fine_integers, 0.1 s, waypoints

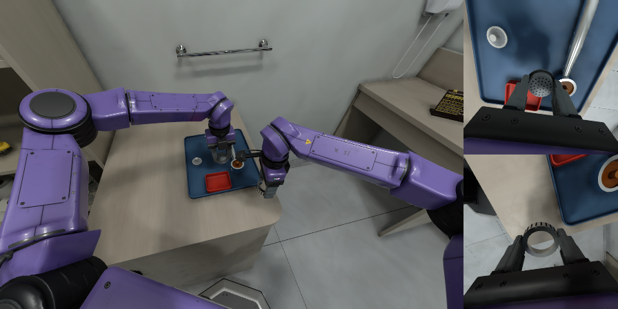R 449 -2 85, 0 0 -100, 93 36 0, 59. L 538 179 76, 0 -1 -100, 49 -87 1, 41. Base. Head 16 48. Camera 126 22 565, 65 18 -74, 27 -96 0
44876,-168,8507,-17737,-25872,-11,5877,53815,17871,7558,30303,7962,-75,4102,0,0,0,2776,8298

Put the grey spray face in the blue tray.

44886,-160,8486,-17886,-25818,37,4981,53457,19539,3609,30306,7942,76,3313,1,0,-1,2760,8298
